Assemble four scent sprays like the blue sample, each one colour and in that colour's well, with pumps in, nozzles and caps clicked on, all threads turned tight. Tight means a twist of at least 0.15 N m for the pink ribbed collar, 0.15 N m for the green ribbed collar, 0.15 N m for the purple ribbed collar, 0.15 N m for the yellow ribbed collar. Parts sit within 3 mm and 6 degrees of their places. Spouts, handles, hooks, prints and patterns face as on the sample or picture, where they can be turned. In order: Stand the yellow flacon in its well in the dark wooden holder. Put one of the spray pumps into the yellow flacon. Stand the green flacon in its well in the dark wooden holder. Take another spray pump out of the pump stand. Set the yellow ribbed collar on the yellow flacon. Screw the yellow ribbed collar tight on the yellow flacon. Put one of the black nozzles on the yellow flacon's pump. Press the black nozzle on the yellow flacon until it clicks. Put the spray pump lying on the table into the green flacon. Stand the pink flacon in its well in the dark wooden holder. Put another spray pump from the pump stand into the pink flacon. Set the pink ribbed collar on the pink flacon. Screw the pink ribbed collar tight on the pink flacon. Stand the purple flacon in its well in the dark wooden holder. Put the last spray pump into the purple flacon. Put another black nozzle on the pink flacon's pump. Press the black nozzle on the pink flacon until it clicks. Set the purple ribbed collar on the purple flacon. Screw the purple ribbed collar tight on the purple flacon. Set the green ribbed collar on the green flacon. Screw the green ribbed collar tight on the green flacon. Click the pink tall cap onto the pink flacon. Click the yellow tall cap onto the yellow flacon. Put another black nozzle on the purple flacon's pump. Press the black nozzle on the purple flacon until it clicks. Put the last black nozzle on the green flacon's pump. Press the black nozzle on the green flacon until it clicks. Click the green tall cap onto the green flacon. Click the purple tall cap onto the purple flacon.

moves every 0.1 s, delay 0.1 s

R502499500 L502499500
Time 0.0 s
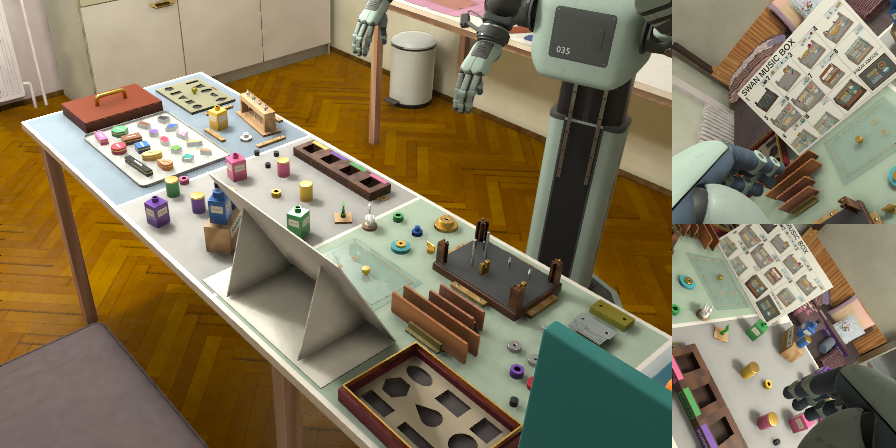C533 R523657695501600500443501418081t513490603i518589604m503590605r489590602e584564709 L566648596500600500558499582081t513510603i518411604m503411605r489410602e646591619

hold
Li501500500r500509501
Lm501500500r500536496
Li502500500m502500500r502554473
Lr502544457
Lr502521462
Lr501504480
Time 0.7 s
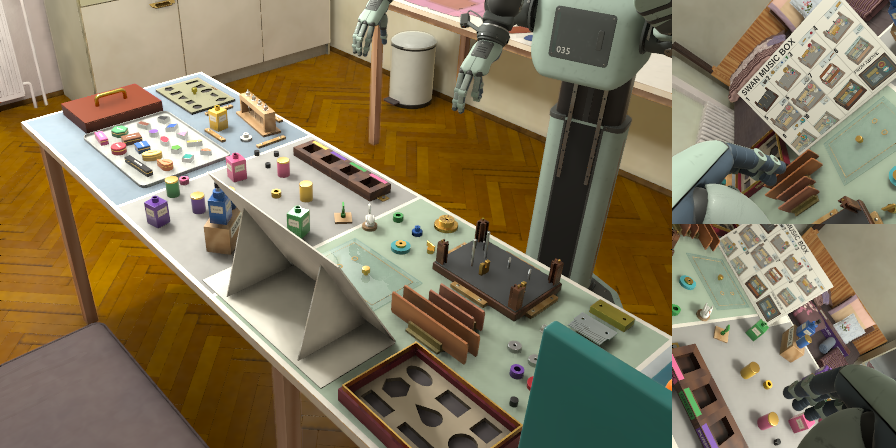C533 R523657695501600500443501418081t513490603i518589604m503590605r489590602e584564709 L566648596500600500558499582081t513510603i520411604m505411605r491463579e646591619

hold
Lr500500496
Lr500499496
Ri501500500r500491501 Lr500499497
Rm501500500r500464495
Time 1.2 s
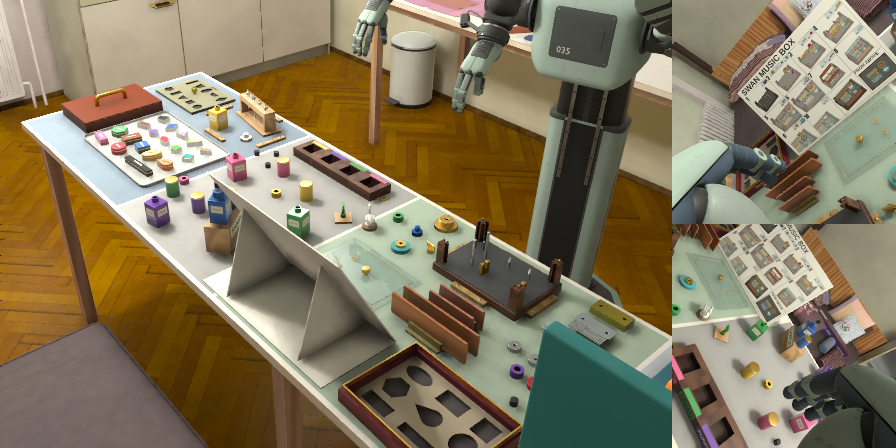C533 R523657695501600500443501418081t513490603i518589604m503590605r489590602e584564709 L566648596500600500558499582081t513511603i520411604m505411605r492467557e646591619

Ri502500500m502500500r502446473
Rr502456456
Rr502480460
hold
hold
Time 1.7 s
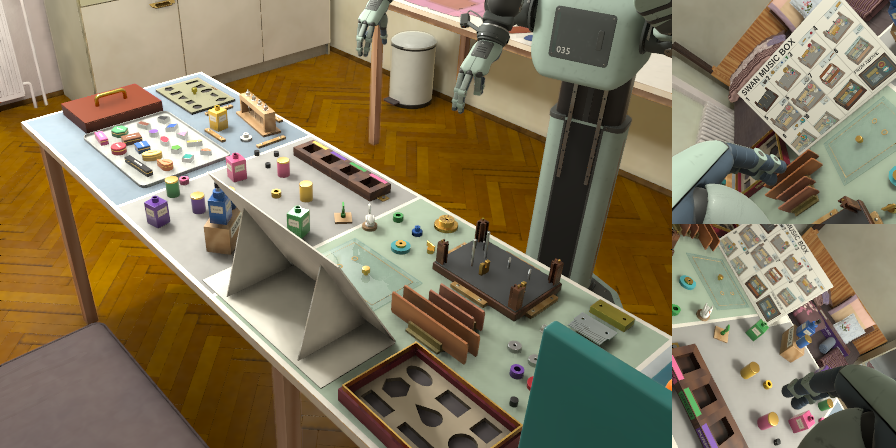C533 R523657695501600500443501418081t513490603i520589604m505590605r491533563e584564709 L566648596500600500558499582081t513511603i520411604m505411605r492466555e646591619

Rr500500497
B500498499
Rr500500499 B502492497
B504485494
R498501502 B505477491
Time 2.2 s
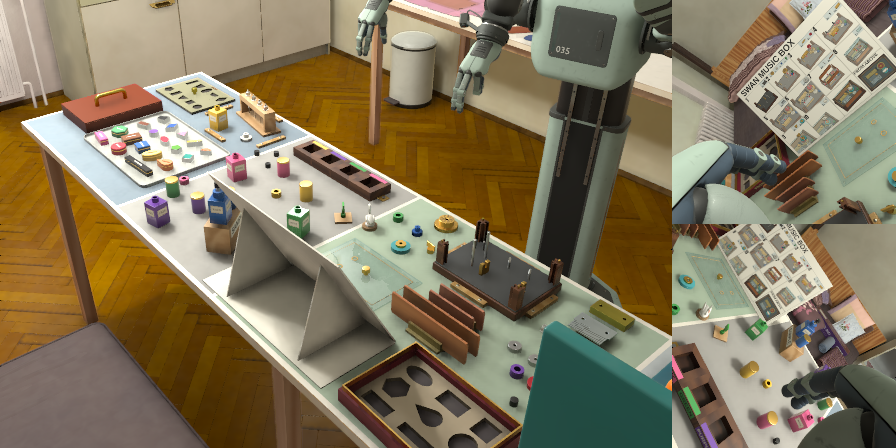C533 R522657696501600500442501418081t513489603i520589604m505590605r491534555e583564710 L565648597500600501558499581081t513511603i520411604m505411605r492466555e645591620

B506469488
B508463486
B510458484
B510452482
B511448480
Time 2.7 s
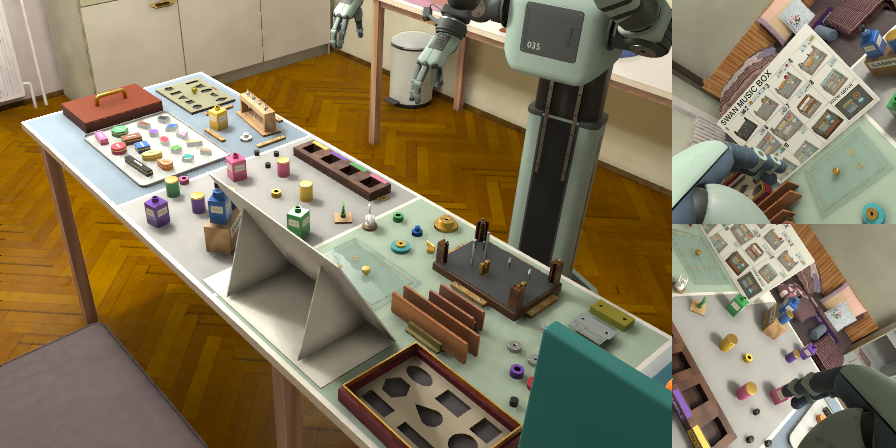C533 R505657710501600500438501421081t513489603i520589604m505590605r491534555e567564721 L543648609500600500562499578081t513511603i520411604m505411605r492466555e624591628

B512445478
B512443477
B512441477
B512441477
B512441477
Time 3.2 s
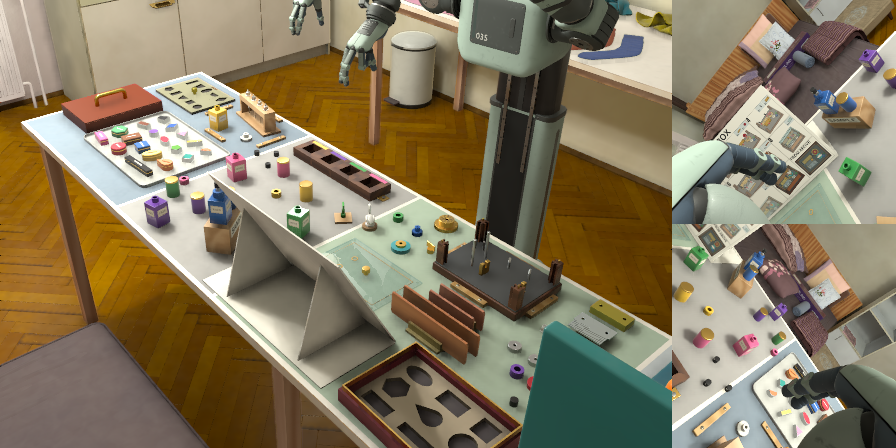C533 R478657736501600500432501427081t513489603i520589604m505590605r491534555e540564742 L507648632501600500568499573081t513511603i520411604m505411605r492466555e590591645

B512443478
B512446479
B511450481
B509454482
B508459484
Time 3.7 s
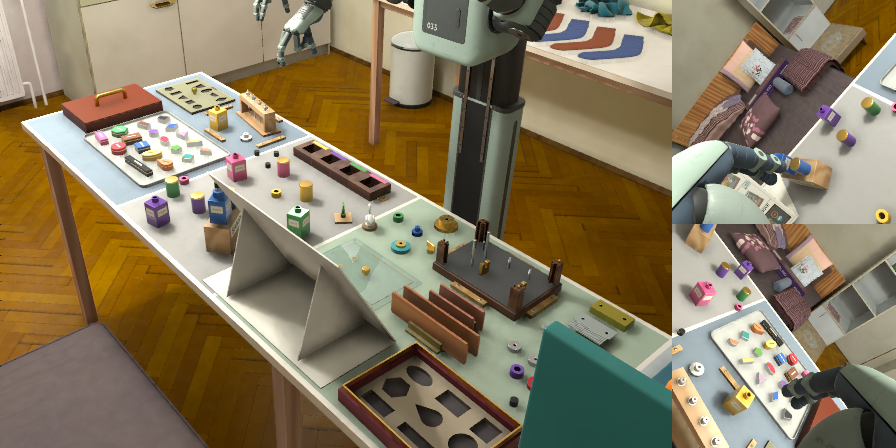C533 R453657765501600500426501433081t513489603i520589604m505590605r491534555e516564764 L474648658501600500574499567081t513511603i520411604m505411605r492466555e557590663

B508466487
B507473489
L503500498 B504480492
B502487495
hold
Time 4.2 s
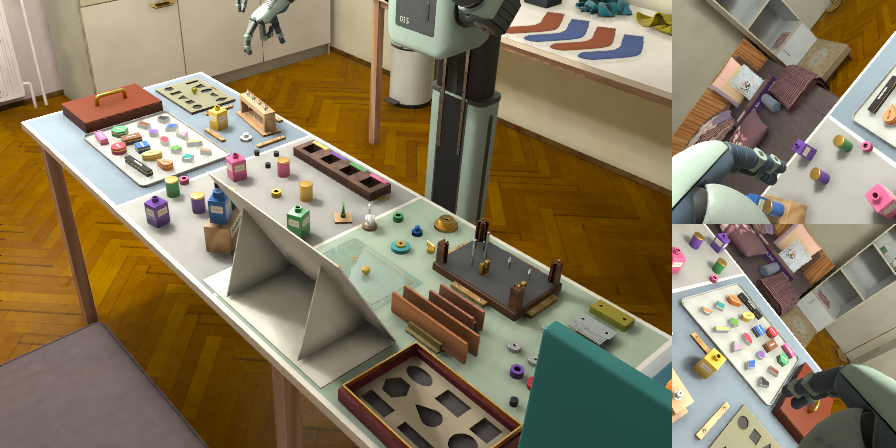C533 R440657782501600500423501436081t513489603i520589604m505590605r491534555e503564778 L455648675501600500577499563081t513511603i520411604m505411605r492466555e540590675

hold
hold
hold
hold
hold
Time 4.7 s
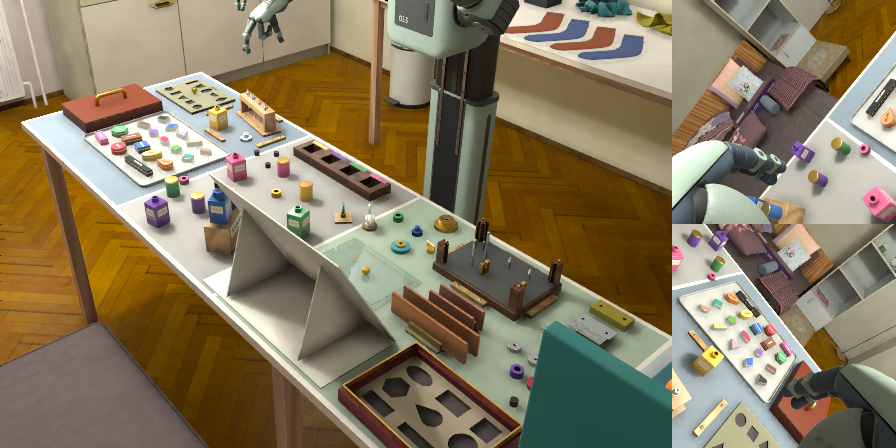C533 R440657783501600500423501436081t513489603i520589604m505590605r491534555e502564780 L455648675500600501577499563081t513511603i520411604m505411605r492466555e538590677

hold
hold
hold
hold
R499503496e491504493 L503502495500499500500
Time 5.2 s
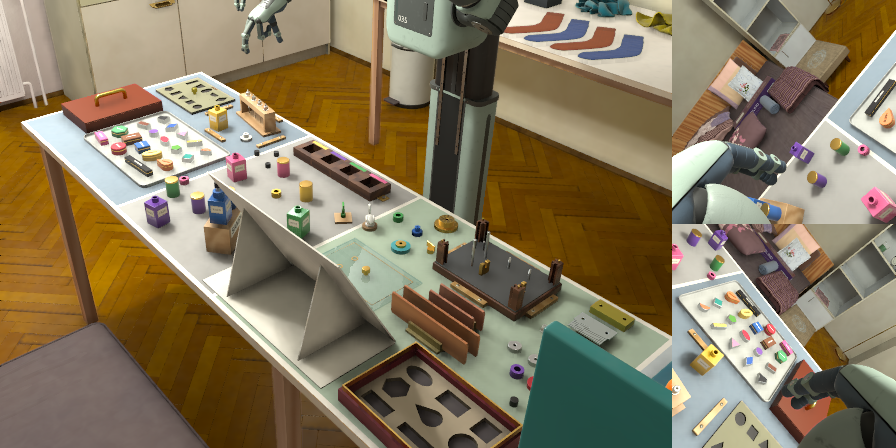C533 R439657783501600500423501436081t513489603i520589604m505590605r491534555e502564780 L455648676500600500578499563081t513511603i520411604m505411605r492466555e538590677

R496508491500499500500t500502501i500496501m500498500e482507484 L505507489500498500500t500498501i500504501m500502500
R492515481500498500500t500505501i500492501m500495500e474512476 L508513478500497500500t500495501i500508501m500505500
R488522473500497500500t500508501i500490501m500492500e471516476 L510517467500496500500t500492501i500510501m500508500
R485528467500497500500t500507501i500495500m500490500e471519481 L513523460500495500500t500493501i500505500m500510500
R484532464500497501500t500506500i500496500m500495500e471521483 L515526456500494500500t500494500i500504500m500505500
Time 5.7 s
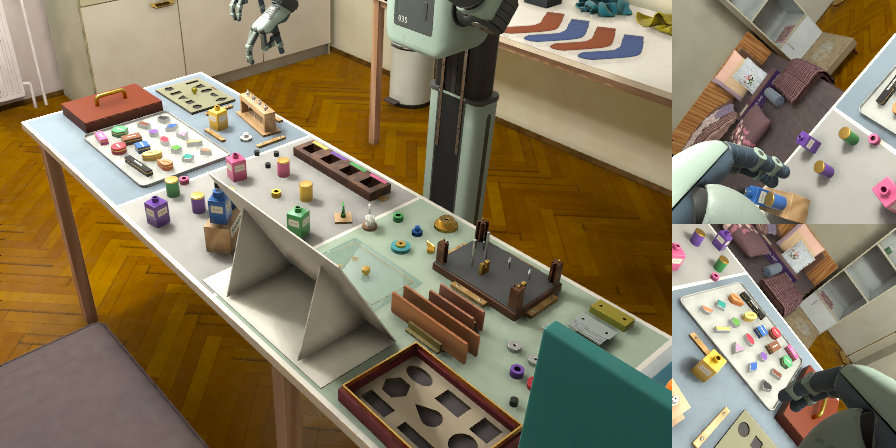C533 R435664776501600500425501434076t513494604i520581606m505585605r491534555e492569771 L457653667501600500575499567076t513506604i520419606m505415605r492466555e540592670

R484534464500496501500t500505500i500497500m500495500e471523483 L516528456500493500500t500495500i500503500m500505500
R483535465499496501500t500504500m500497500e473524488 L516528457500494501500t500496500m500503500
R483537466499497501500t500504500i500498500m500497500e474526489 L516530457500494501500t500496500i500502500m500503500
R484537466500497501500t500514500i500493500m500493499r500500498 L515531457500494500500t500487500i500507500m500507499r500500498
R485537466500497500500t500502500i500499500m500499500r501500500 L515532457500494500500t500498500i500501500m500501500r500501500
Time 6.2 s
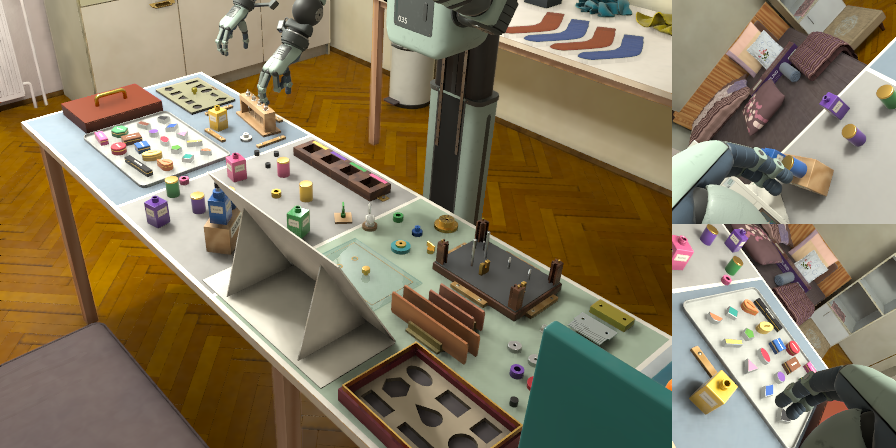C533 R425683756501600500429500430062t513502605i520576606m505577605r491534555e477581763 L465669643500600501566500575062t513498605i520424605m505423605r492466555e545599654

R485537467500497500500t500498500i500501500r500500501 L514533458499494500500t500502500i500499500r500500501
R487534471500497501500r500500501 L514534459499494500500r500500501
R489529477 L514534460500494500500
R493520484499498501500 L514534460500494500500
R497512490t500499500 L514534461500495501500
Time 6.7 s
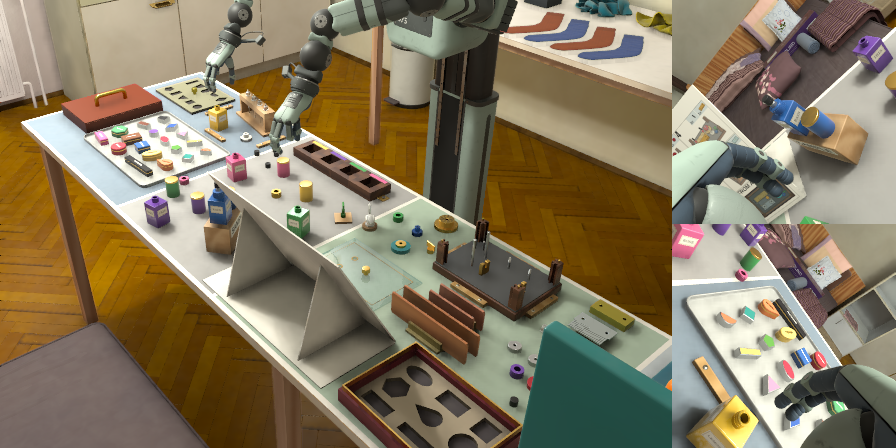C533 R417703740501600500433501426059t513504605i520575606m505576605r492534555e467598754 L471688619501600500557499582059t513496605i520425606m505425605r492466555e547610644

R499505495 L513532465500495501500
L512529470500495500500
L509521477499497500500
L506513485499498500500
L504506494
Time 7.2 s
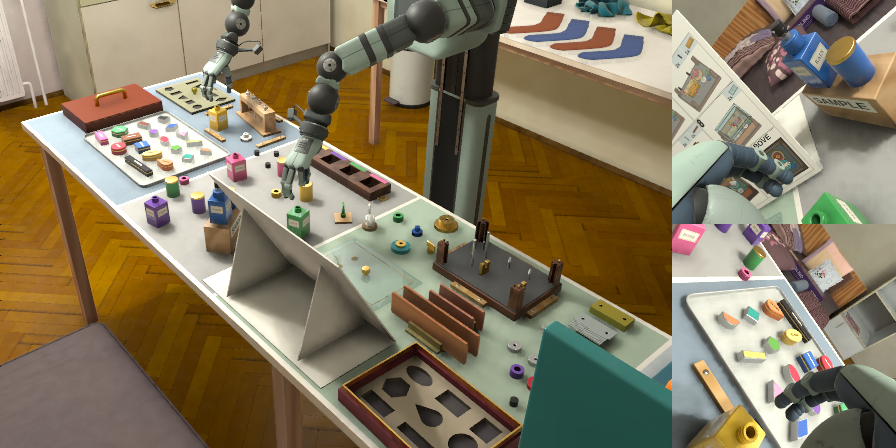C533 R415707737500600500434500425060t513503605i520575606m505576605r492534555e465601753 L477705601500600500550500587060t513497605i520425606m505424605r492466555e548623640

L502501499
hold
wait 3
R502498500 L502499501
R503498501
L502498501
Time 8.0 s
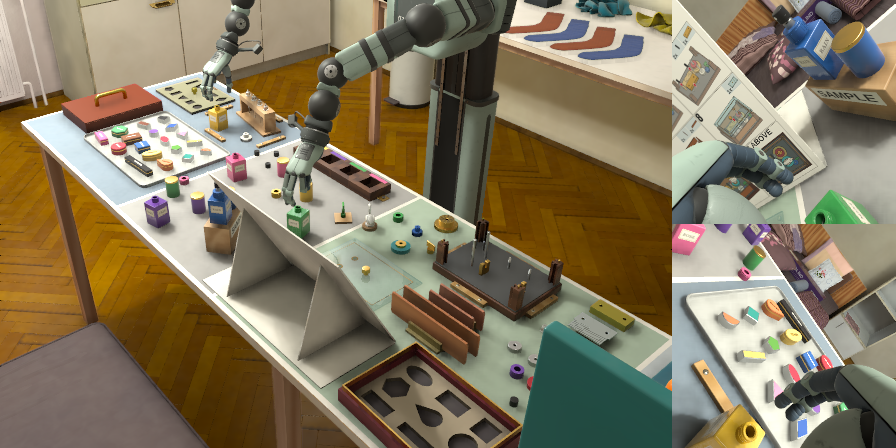C533 R415707737500600500434500425060t513503605i520575606m505576605r492534555e466601753 L477707599500600500549500587060t513497605i520425606m505424605r492466555e548624640

L502499501
hold
hold
R499503497
R498507494
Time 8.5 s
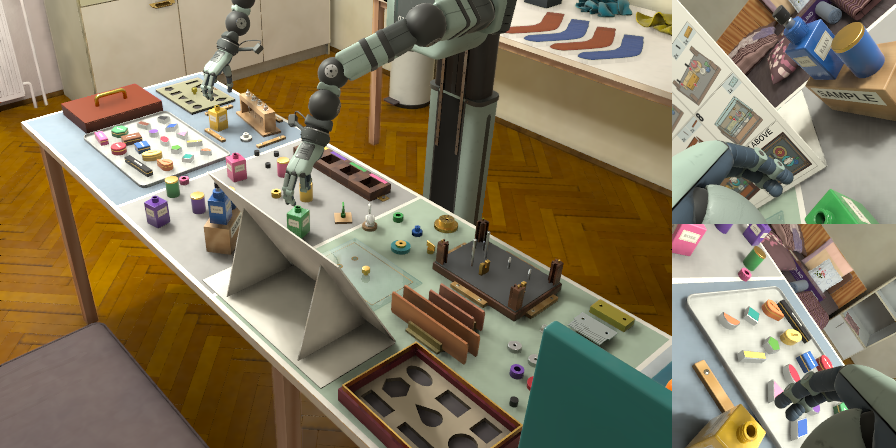C533 R415707737500600500434500425060t513503605i520575606m505576605r492534555e466601754 L478707600500600500549500587060t513497605i520425606m505424605r492466555e548624640

R497513492
R497519492501499499500
R498522495
R500521498500500500500t500501500i500499500m500498500
R501516500t500504500i500496500m500495500
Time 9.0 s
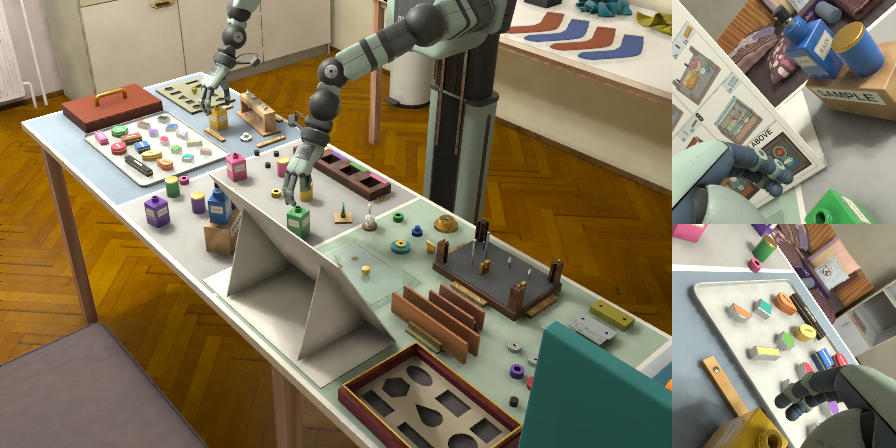C533 R414716733501600501434501425060t513503605i520575606m505576605r492534555e463609752 L478707600500600500549500587060t513497605i520425606m505424605r492466555e548624640

R501510500
Rt500504500i500496500m500495500
R502500500t500504500i500496500m500495500
Rt500504500i500496500m500495500
Rt500504500i500495500m500495500
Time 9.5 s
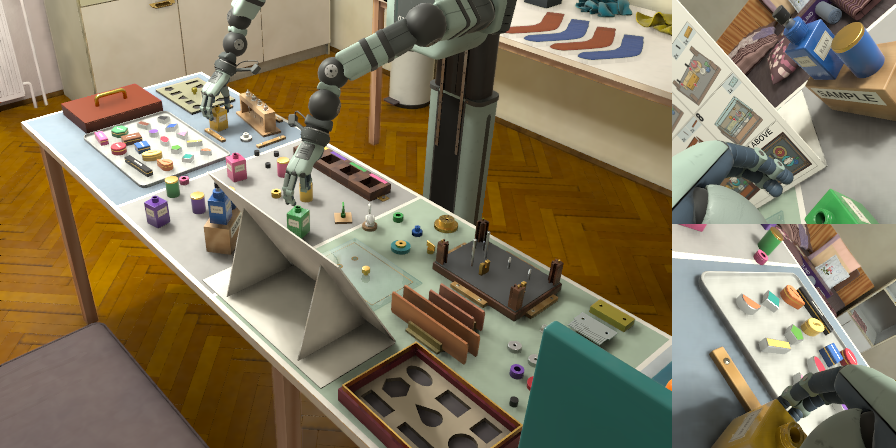C533 R414720733501600500434501425048t513508605i520570606m505568605r492534555e462613751 L478707600500600500549500587060t513497605i520425606m505424605r492466555e548624640

Rt500504500i500495500m500495500
Rt500504500i500495500m500495500
Rt500504500i500495500m500495500
Rt500504500i500495500m500495500
Rt500499500i500494500m501500500
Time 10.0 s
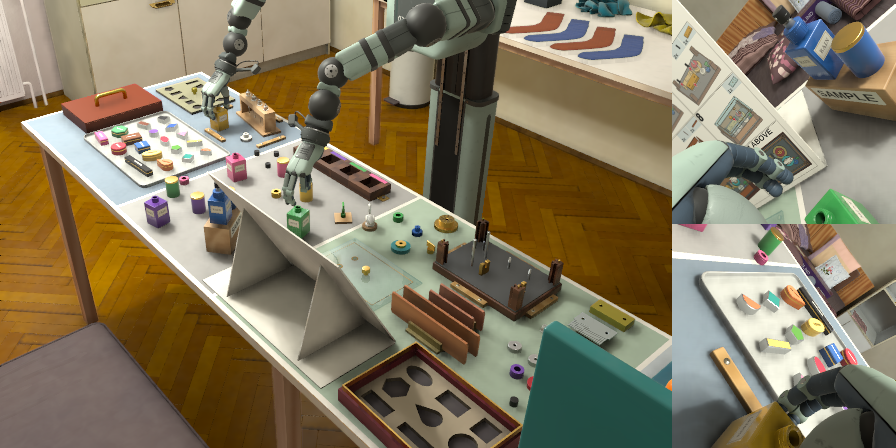C533 R414720733501600500434501425037t513513605i520563606m505562606r492534555e462613751 L478707600500600500549500587060t513497605i520425606m505424605r492466555e548624640

Rt500504499i500498499m500498499
R501498500t501513498i500495499m500494498r500500498
R501493500t501522495i499492498m499490497 L502500500
R502487500t502523495i499490498r500500497 Lt500499500i500501500m500502500
R507478497t501523495i499489498m500489497 L503502499i500499500m500501500
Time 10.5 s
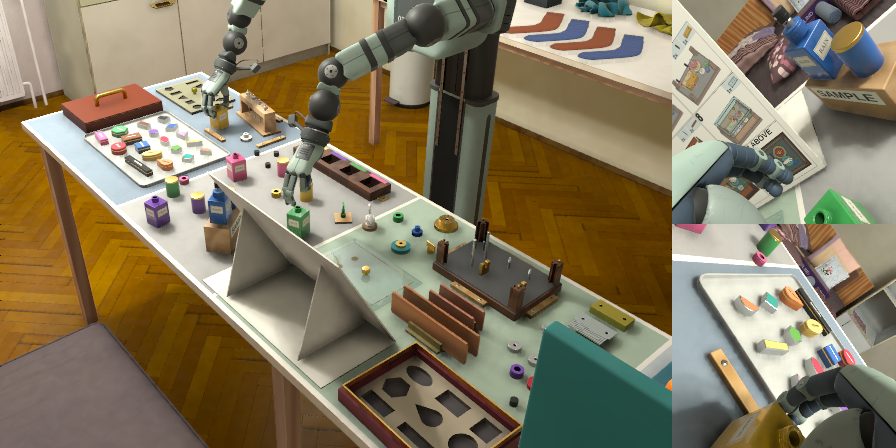C533 R413719733501600500434501425034t513514604i520561605m505561605r492534554e462612751 L478707600500600500549500587060t513497605i520425606m505424605r492466555e548624640

R513470493500501500500i499488497m500488496r500500498 L503503499t500489500i500505500m500505500r500500499
R521465488r500500498 L503504499t500499500i500501500m500501500r500500501
R528464483500501500500r500500498 L503503499t500500499i500499500m500501500r500500501
R534470479500502500500 L502502500t500502500i500501500m500501500
R539477477500502500500t502523495r500500498 Lm500501500
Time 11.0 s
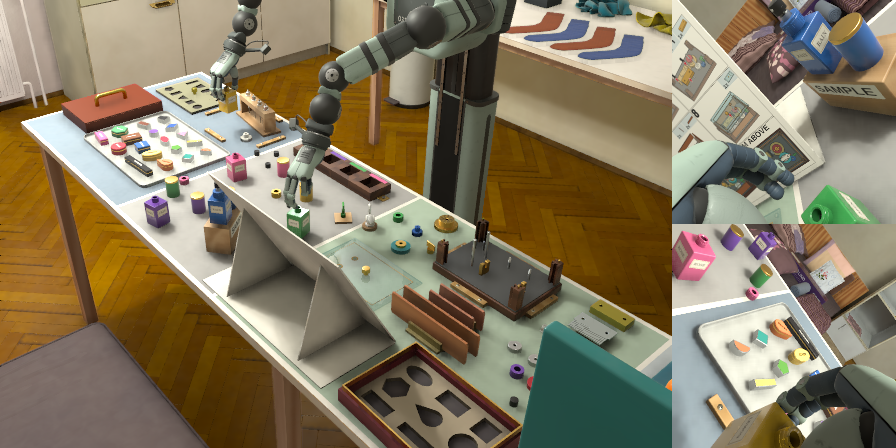C533 R424702727500600500433500426034t512514604i520560605m505560605r492534551e471597747 L478709599500600500549500587054t513493604i520426606m505427605r492466556e548625639

R541485475500502500500e535482473 Lr500500499
R542491474500502500500
R544496473500502500500r500501498e533490478
R545499473500503500500e526489489
R545501473500503499500e520490495
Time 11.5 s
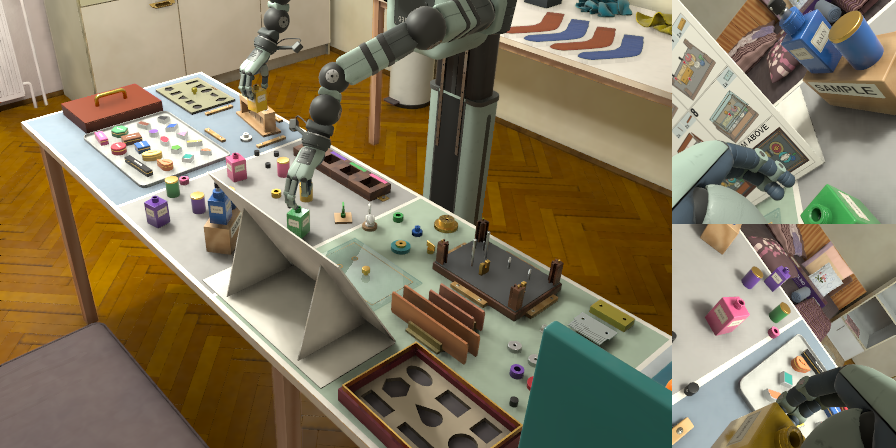C533 R447696712500600500430500429034t512514605i520560605m505560605r492534548e490586735 L478709599500600500549500587052t513493605i520428606m505428605r492466555e548625639

R544502474500502499500e516493496 L501498501
R543506474500502500500t503523495r500501499e511499493
R542510474500502500500e506506489
R540516475500502500500e500514485
R536521477500502500500e496522482
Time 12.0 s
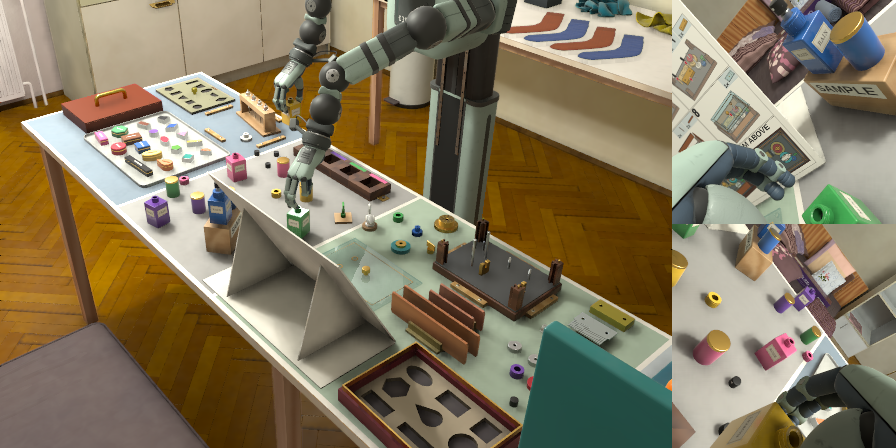C533 R470700697501600501427501432034t513514605i520560605m505560605r492536547e499584731 L478709599500600500549500587052t513493605i520428606m505428605r492466555e548625639

R530522482e491525483
R522519487500501500500e489525486
R513514493e489520491
R507509498e491514496
R503504500e494508499
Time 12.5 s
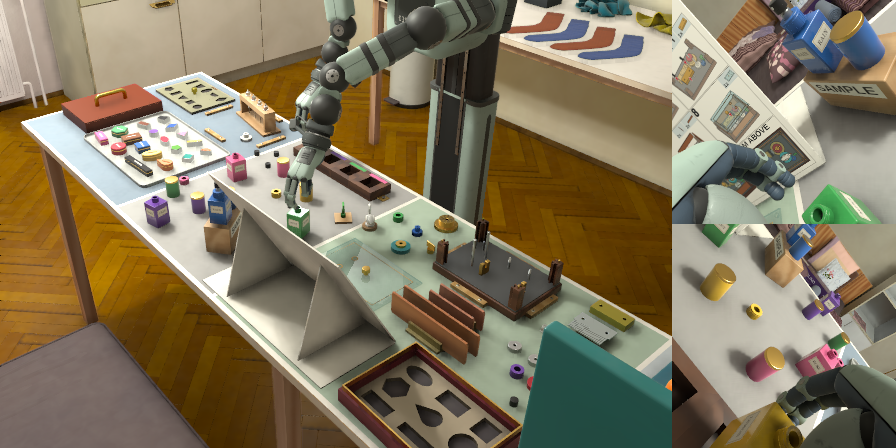C533 R482710689501600501425501434034t513514605i520560605m505560605r492536546e495595723 L478709599500600500549500587052t513493605i520428606m505428605r492466555e548625639

hold
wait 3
R500500502
R499500502 L500499502
R499500502
R500499502
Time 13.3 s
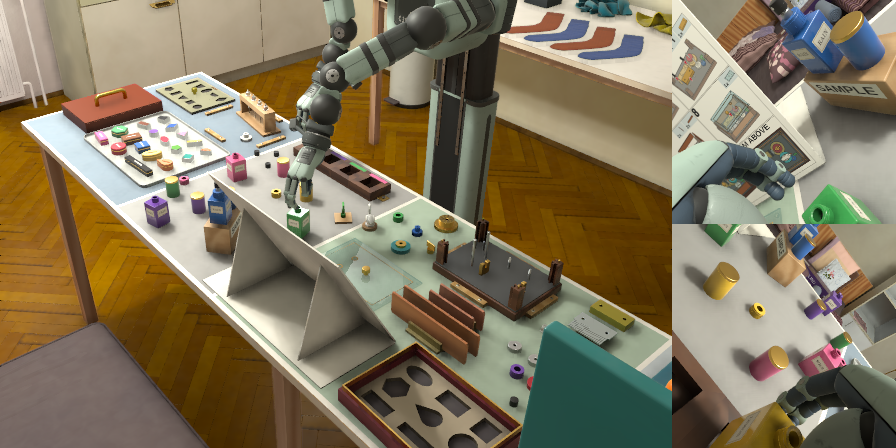C533 R483711689501600501425501433034t513514605i520560605m505560605r492536546e494597723 L478709599500600500549500587052t513493605i520428606m505428605r492466555e548625640

hold
hold
R500500501500501501500e496504500
R500502500e493506500
R500504500e492508500
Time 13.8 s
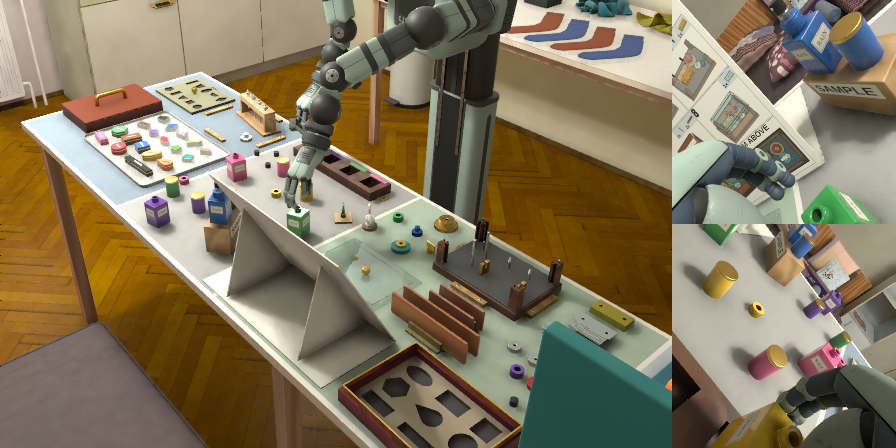C533 R482711690500600501425501434034t513514605i520560605m505560605r492536546e493597723 L478709599500600500549500587052t513493605i520428606m505428605r492466555e548625640

R500506500500500501500e492510499
R500508501t501523495e492513498
R500510501e490514499
R500511501e490515499
R500510501e491514499
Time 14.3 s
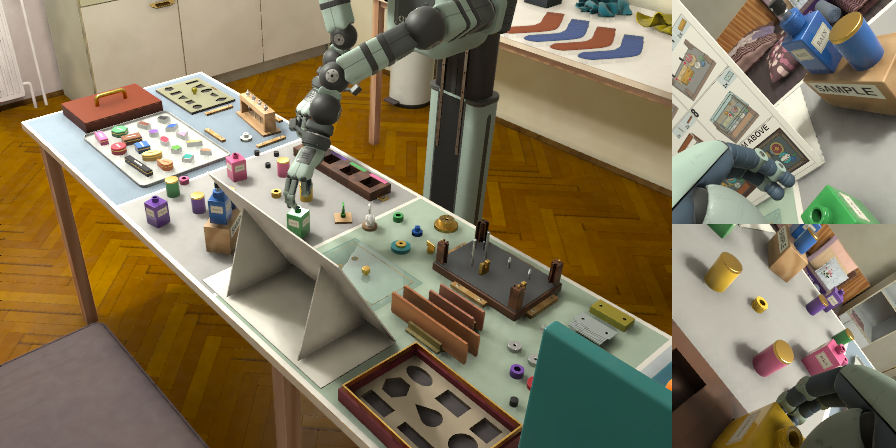C533 R482715689499600501425500434034t513514605i520560605m505560605r492536546e489603722 L478709599500600500549500587052t513493605i520428606m505428605r492466555e548625640

R500506501e493510500
R501503501
hold
hold
Rt501518496i499492498m500492497
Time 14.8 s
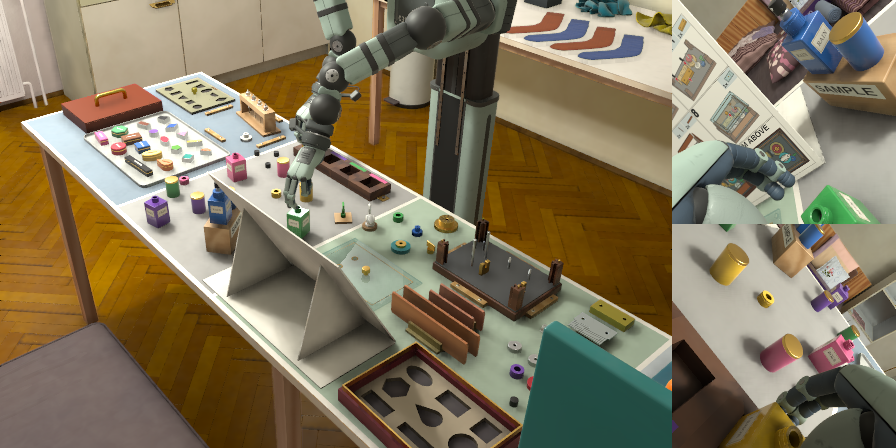C533 R482719689499600501425500434034t513514605i520560605m506560605r492536546e487607722 L478709599500600500549500587052t513493605i520428606m505428605r492466555e548625640

R501499501t500506499i500497499m500497499
Rt500499500i500501500m500501500
hold
R500499501i500501500m500501500
Rt500499500i500501500m500501500
Rt500498500i500503500m500503500
Rt500494500i500507500m500507500r500499503
R501496501i500508500m500508500r500498505 L501497501
R501491502t500498500r500498507 L501496501
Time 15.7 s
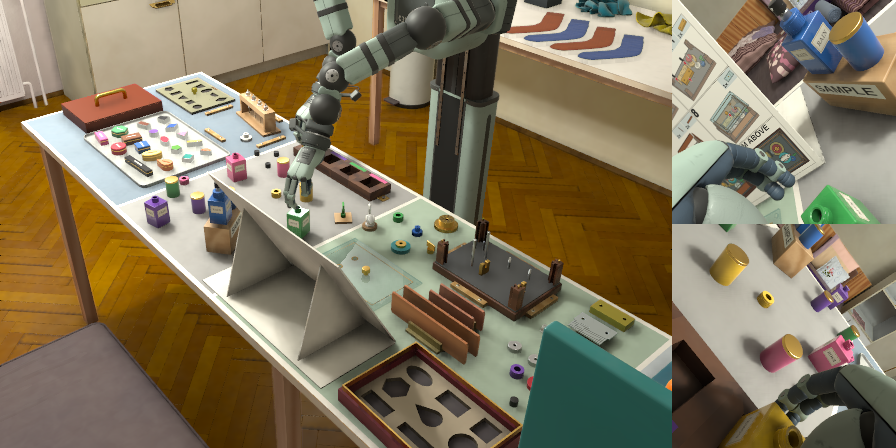C533 R482719689499600501425500434043t513510605i520565605m506565605r492536547e487606722 L478709599500600500549500587052t513493605i520428606m505428605r492466555e548625640

R500485502
R499480503r500500504
R495479509t500501500 L500500501
R488480517500500501500t500502500i500498500m500498500 L500501501
R479485524499499501500t500505500i500494500m500495500r500500501
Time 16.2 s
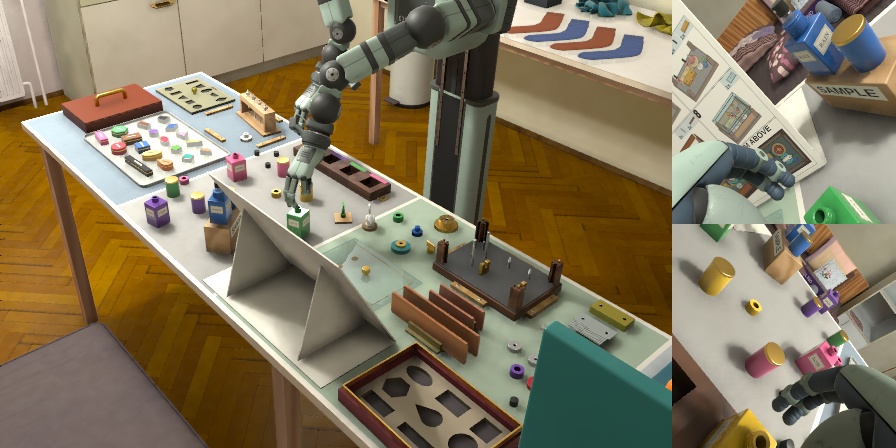C533 R481710691499600501425500434051t513507605i520571605m506570605r492534555e487599727 L478708599500600500549500587052t513493605i520428606m505428605r492466555e548625640

R471490530t500509500i500491500m500491500
R465492533499499501500t500510500i500495500m500495500
R462494534498499502500t500504500i500495500m500495500
R462495536498499501500t500504500i500496500m500496500
R464495538499499501500i499498500m500498500e473503566
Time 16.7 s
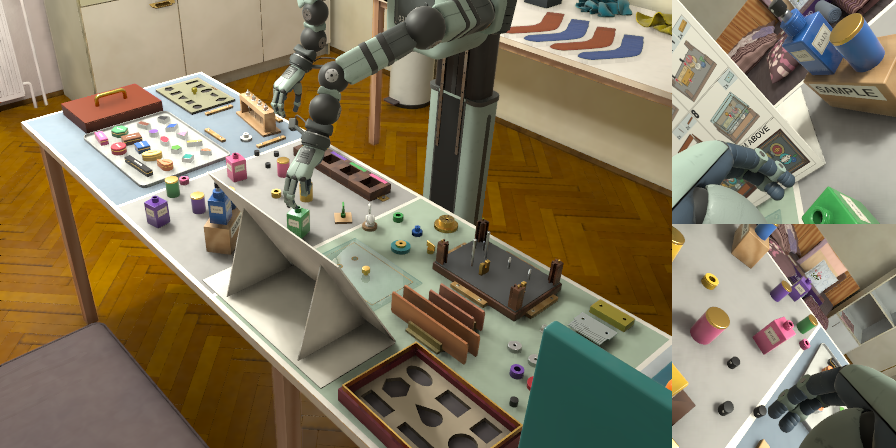C533 R464705706497600499426497433033t513517605i520563605m506563605r492534556e473593748 L478709599500600500549500587052t513493605i520428606m505428605r492466555e547625640

R467495542499499502500t500510498i499495499m499495499r500500498e480506569
R471496544499499502500t500501500i500499500m500499500r500501500e488507568
R475497546499498501500t500505499i500497500m500497499r500500499e495509567
R479498548499498501500t500497501i500501501m500501501r500500501
R481500550499499502500i500501500m500501500
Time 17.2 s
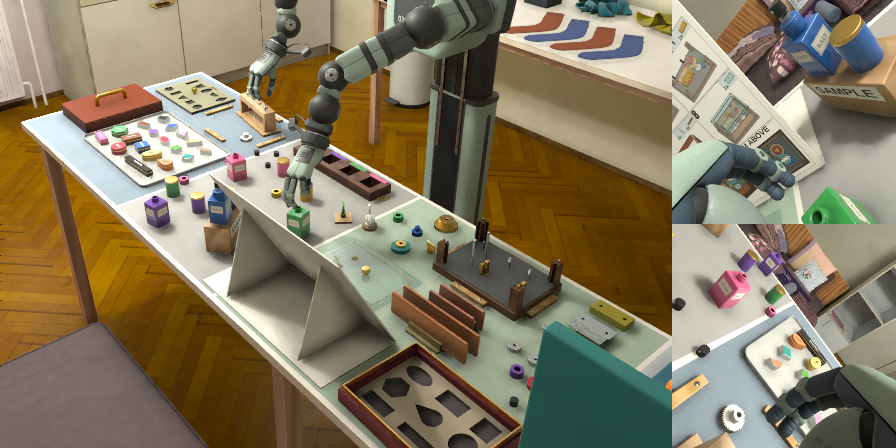C533 R447703729495600496427494432024t513522604i520558605m505558605r492534555e465595786 L478708599500600500549500587052t513493605i520428606m505428605r492466555e548625640

R484501549499499502500
R486501543499498501500
R487502536499499501500e510501520
R490502525e504498504
R493501515500499501500e501498498
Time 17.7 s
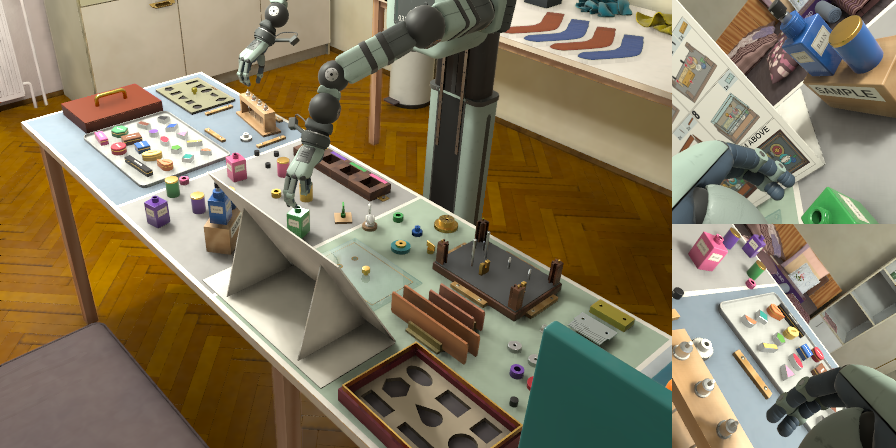C533 R438704753493599492429490430027t513520605i520559605m505559605r492534555e471599811 L478708599500600500549500587052t513493605i520428606m505428605r492466555e547625640

R497500507
hold
hold
hold
hold
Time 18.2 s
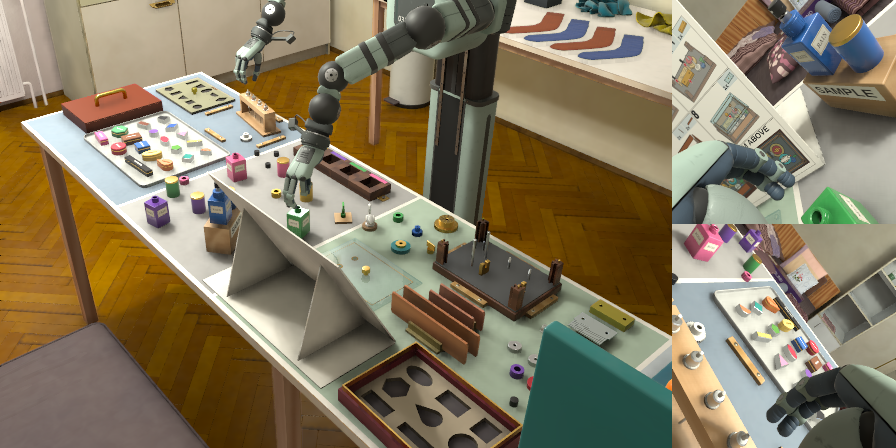C533 R435704757493599492430489430027t513520605i520559605m505559605r492534555e472598811 L478708599500600500549500587052t513493605i520428606m505428605r492466555e547626640

hold
R502499499 L502500500
R503499499 L502500499
hold
hold
R501499500
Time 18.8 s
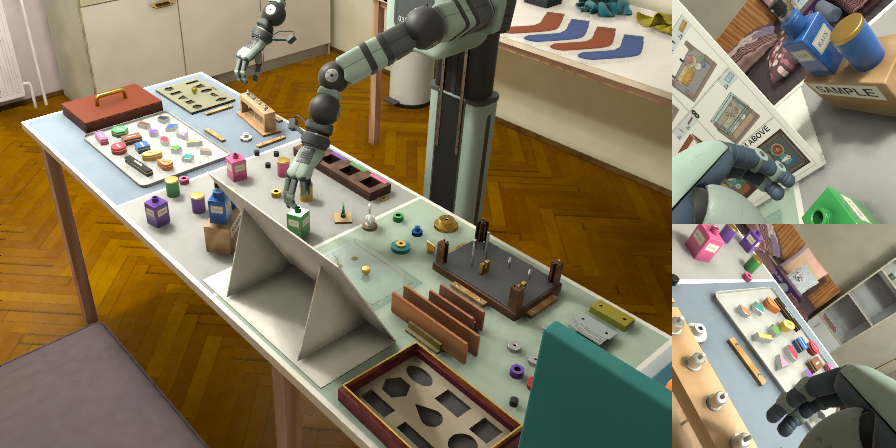C533 R436704757493599492430489430027t513520605i520559605m505559605r492534555e472598811 L478709599500600500549500587052t513493605i520428606m505428605r492466555e547626640

hold
R501501499
R500503497
R498508495
R498514494501500500500
R498516495t500504499i500498500m500497500
R499514497t500506499i500496500m500496500
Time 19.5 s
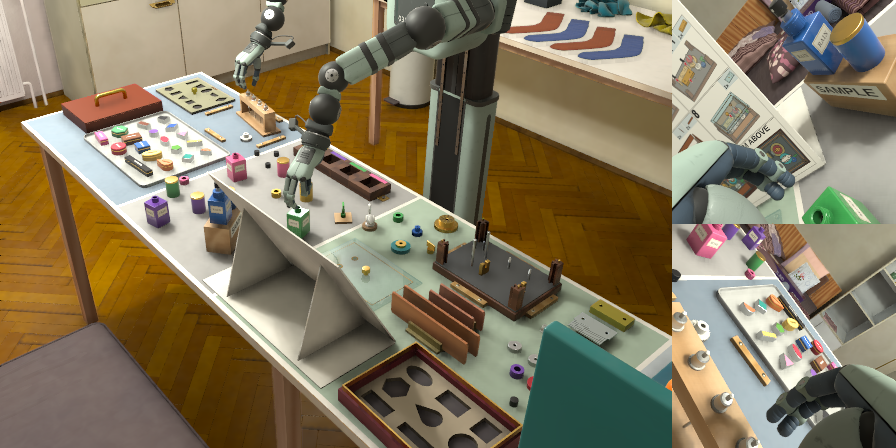C533 R435708755493600493430490429027t513520605i520559605m505559605r492534555e469602810 L478709599500600500549500587052t513493605i520428606m505428605r492466555e547626640

R501510499t500506500i500496500m500496500
Ri500496500m500496500
Rt500503500i500496500m500496500
Rt500504500i500496500m500496500
Rt500504500i500495500m500496500
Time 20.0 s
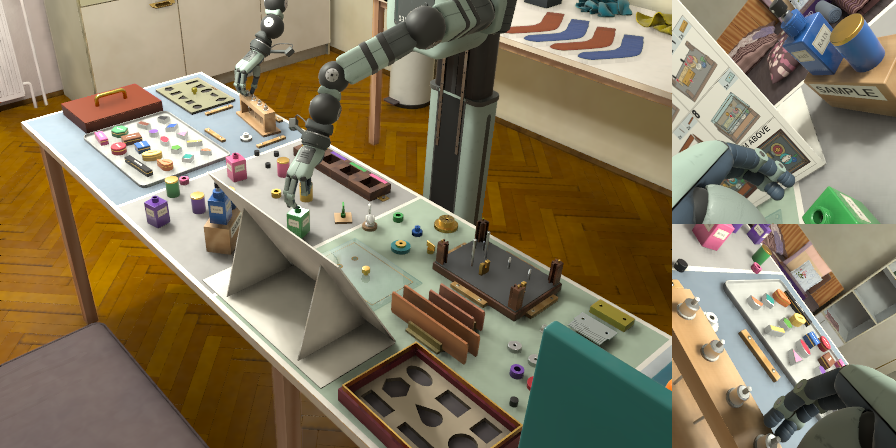C533 R434713754493600493430490429015t512526604i520554605m505554605r492534555e467607810 L478708599500600500549500587052t513493605i520428606m505428605r492466555e547626640

R500500500t500504500i500495500m500496500
Rt500505500i500495500m500495500
Rt500505500i500495500m500495500
Rt500500499i500495500m500501500
Rt500504498i500499499m500499499
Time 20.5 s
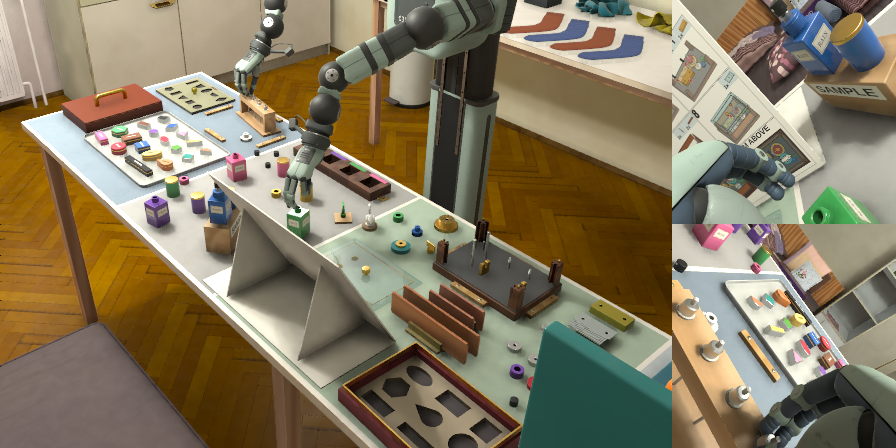C533 R434713754493600493430490429006t512529605i520547606m505548606r492534555e467607810 L478709599500600500549500587052t513493605i520428606m505428605r492466555e547626640

Rt501507498i499499499m500497499r500500498
R501498500m500496499
R501495500r500500497 L502498500
R501489500i500498499 L502497500
R502481501
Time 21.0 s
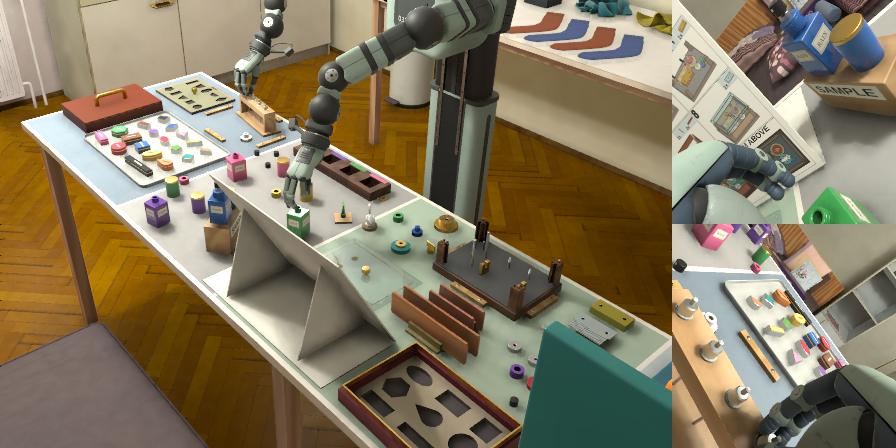C533 R434712754493600493430490429005t513530605i520547605m506548606r492534553e467606810 L478708599500600500549500587052t513493605i520428606m505428605r492466555e548626640

R502475500t500505498r500501498
R502471500 L502501500
R503468500e514468487 L502502500
R503467497e514464474
R507469492500499500500e513465466
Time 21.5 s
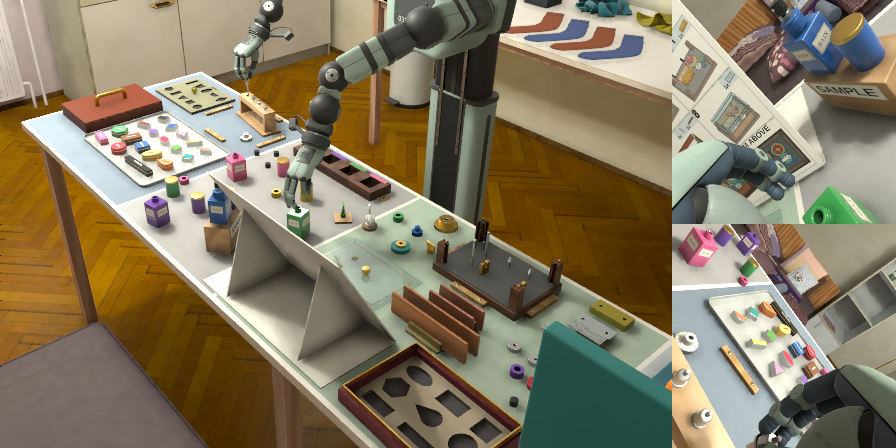C533 R434699754493600493430490429005t513530604i520547605m506548606r492535551e473593807 L478709599500600500549500587052t513493605i520428606m505428605r492466555e548626640

R513472484500497500500e514470464
R518478475500495500500e512477468
R523485465500493500500
R525491458500492500500
R525496453500492500500
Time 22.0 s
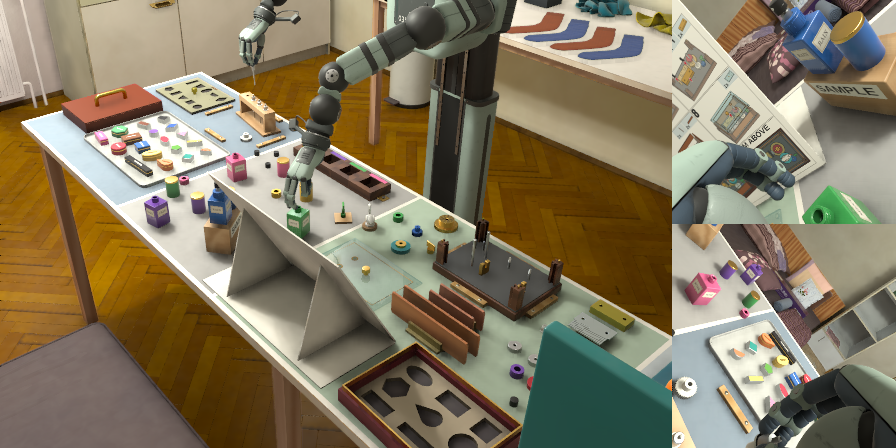C533 R441686743493600493435490425005t513530604i520547605m506548606r492535551e480578790 L478709599500600500549500587052t513493605i520428606m505428605r492466555e547626640

R525500452500492500500
R527501452500491500500
R530501454500492500500
R533501456500492500500e507501462
R536501459500492500500e509502465
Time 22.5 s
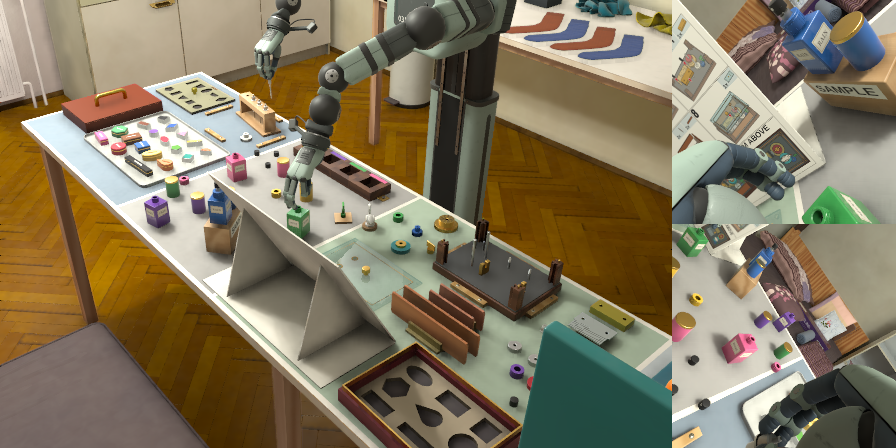C533 R455685717495600492447491415005t513530604i520547605m506548606r492535551e482576768 L478709598500600500549500587052t513493605i520428606m505428605r492466555e548626640

R538501461499492500500
R539502464499492500500
R538505469500493500500
R533508474500494500500
R525510481500495500500
